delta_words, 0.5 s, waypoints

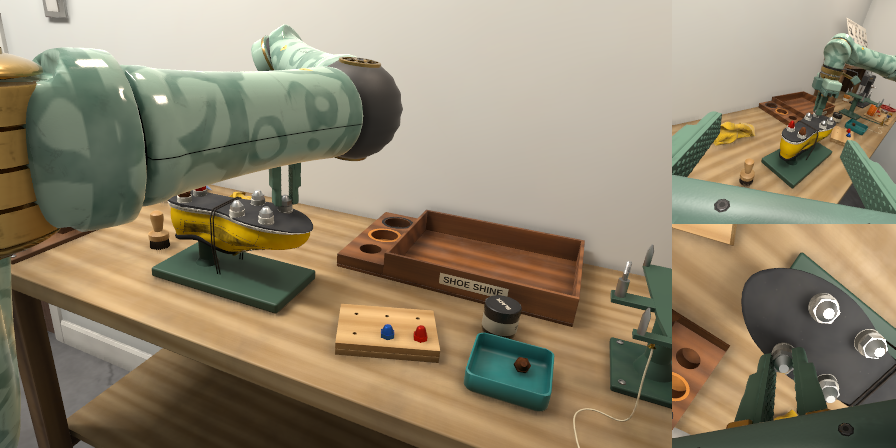R -71 272 759, 1 100 1, -92 1 -40, 17. L -528 134 794, 97 7 25, 25 1 -97, 110. Base. Camera 1189, 1 38 92, 100 -3 0

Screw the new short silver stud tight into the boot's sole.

R right 0 cw 1 open 15 L right 0 B500500500
